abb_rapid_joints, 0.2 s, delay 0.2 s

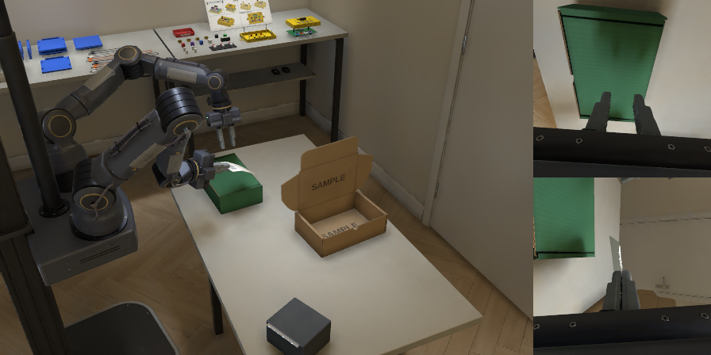R joints 23 37 21 144 -3 -66 55, 468 -163 200, 93 17 -34, 33 5 94, 0. L joints 8 66 51 67 -53 73 -54, 574 9 168, -4 -26 -97, 99 -13 0, 29. Torso joints 562. Base. Camera -185 -1424 1085, 45 70 -55, 84 -55 -2
T_ROB_R: MoveAbsJ [23.1,37.4,21.4,143.9,-3.3,-66.1,55.3], vmax, fine, tool0;
T_ROB_R: g_MoveTo 0.1;
T_ROB_L: MoveAbsJ [8.4,66.2,51.5,67.1,-53.0,73.4,-54.0], vmax, fine, tool0;
T_ROB_L: g_MoveTo 29.0;
Set_torso [562.3];
Set_base [0.0,0.0,0.0];

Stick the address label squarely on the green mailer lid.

T_ROB_R: MoveAbsJ [2.9,58.1,26.7,132.7,22.5,-86.0,50.3], vmax, fine, tool0;
T_ROB_R: g_MoveTo 0.3;
T_ROB_L: MoveAbsJ [8.4,66.2,51.5,67.2,-52.9,73.4,-54.0], vmax, fine, tool0;
Set_base [0.0,0.1,0.0];
